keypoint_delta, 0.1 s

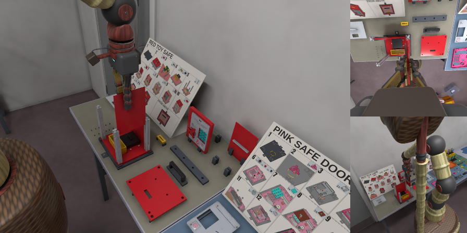R -121 444 592, 0 100 0, 58 0 -81, 2. Base. Camera 1514, 4 63 77, 100 -7 0

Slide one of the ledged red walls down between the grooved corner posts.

R499514500504499496499499503 B500500500
